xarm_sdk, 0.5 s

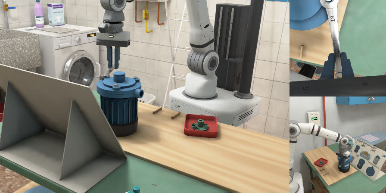R 530 -64 197, 0 0 -100, 55 -84 0, 12. Base. Camera 1234 792 493, -67 -66 -35, -71 71 3
arm.set_servo_cartesian([530.3, -64.3, 197.2, 179.7, -0.1, 33.3])
arm.set_gripper_position(94)
base.move(0.0, 0.0, 0.0)

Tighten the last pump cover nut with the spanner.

arm.set_servo_cartesian([516.8, -37.0, 198.1, 180.2, -0.2, 17.6])
arm.set_gripper_position(0)
